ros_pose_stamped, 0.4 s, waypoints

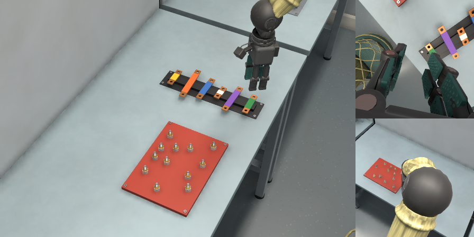R 655 38 204, 0 0 -100, 68 -73 0, 39. Base. Camera 204 1202 1289, 37 -59 -72, -83 -55 3
pose: {position: {x: 0.6548, y: 0.0383, z: 0.2045}, orientation: {x: 0.931, y: 0.366, z: -0.002, w: 0.001}}
gripper: {position: 0.0386}
base: {forward: 0.0000, left: 0.0000, turn_left: 0.000}

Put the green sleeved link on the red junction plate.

pose: {position: {x: 0.6708, y: 0.0011, z: 0.1429}, orientation: {x: 0.829, y: 0.559, z: 0.001, w: -0.001}}
